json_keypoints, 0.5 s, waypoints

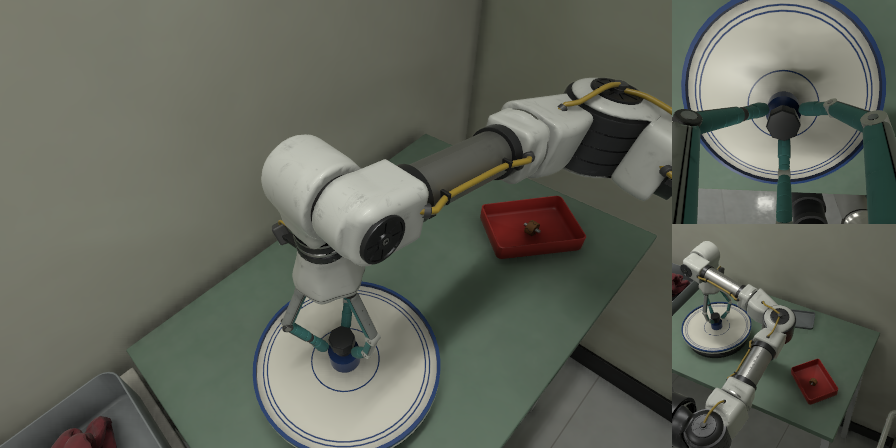R 585 117 109, 0 1 -100, -48 -88 -1, 39, tips 0 -26 199, 23 13 199, -22 13 200. Base. Camera 321 304 667, 55 -44 -71, -70 -70 -11
{"arm": {"points": [584.4, 116.8, 228.9, 598.8, 143.3, 109.1, 570.4, 91.5, 108.8], "thumb": [0.0, -25.9, 199.3], "index": [22.7, 12.9, 199.3], "middle": [-22.3, 13.2, 199.5]}, "base": [0.0, 0.0, 0.000]}

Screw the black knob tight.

{"arm": {"points": [584.0, 116.4, 229.0, 601.0, 128.2, 109.1, 567.3, 106.1, 109.0], "thumb": [0.0, -20.2, 198.7], "index": [16.6, 9.9, 199.3], "middle": [-16.3, 9.1, 198.0]}, "base": [0.0, -0.1, 0.000]}
